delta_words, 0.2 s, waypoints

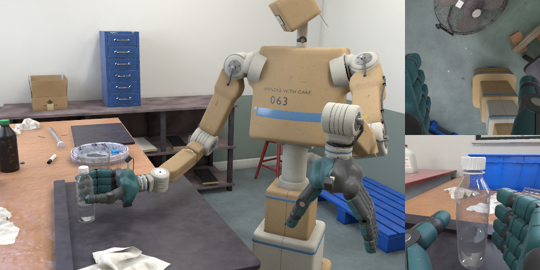R -383 550 1333, -86 0 -51, -51 0 86, 75, tips 0 -52 180, 43 49 184, 14 49 184, -14 49 184, -43 49 184. L 317 463 929, 0 100 0, -90 0 43, 156, tips 0 97 180, 43 -93 183, 14 -93 183, -14 -93 183, -43 -93 183. Camera 660, 0 25 97, 100 -1 0

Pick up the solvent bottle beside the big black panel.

R right 2 up 1 open 1t500500500i500501500m500501500r500501500l500501500 L right 0
